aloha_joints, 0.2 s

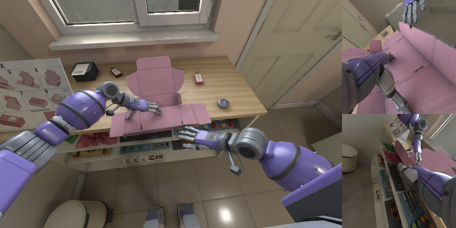R joints 1 54 -23 131 45 -47 -9, 288 -146 872, 5 6 -100, 62 78 8, 30, tips 55 104 74, 27 144 96, 4 154 102, -23 146 93. L joints 60 32 -56 73 86 -63 -63, 488 98 857, 2 -2 -100, -8 100 -2, 96, tips 15 37 105, 21 -130 107, 4 -131 107, -13 -131 104. Torso joints 506. Base. Head -6 54. Camera 111 -8 1391, 58 -6 -81, -10 -99 0
[1.050, 0.558, -0.985, 1.282, 1.506, -1.108, -1.105, 1.00, 0.015, 0.037, 0.105, 0.021, -0.130, 0.107, 0.004, -0.131, 0.107, -0.013, -0.131, 0.104, 0.010, 0.946, -0.393, 2.294, 0.788, -0.824, -0.162, 0.31, 0.055, 0.104, 0.074, 0.027, 0.144, 0.096, 0.004, 0.154, 0.102, -0.023, 0.146, 0.093, 0.506, 0.000, 0.000, 0.000, -0.105, 0.945]

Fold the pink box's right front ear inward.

[1.062, 0.537, -1.024, 1.250, 1.455, -1.123, -1.077, 1.00, 0.014, 0.030, 0.110, 0.021, -0.130, 0.107, 0.005, -0.105, 0.118, -0.013, -0.131, 0.104, 0.005, 1.100, -0.357, 2.220, 0.978, -0.738, -0.262, 0.31, 0.055, 0.104, 0.074, 0.027, 0.144, 0.096, 0.005, 0.153, 0.102, -0.017, 0.145, 0.097, 0.505, 0.000, 0.000, 0.000, -0.104, 0.945]
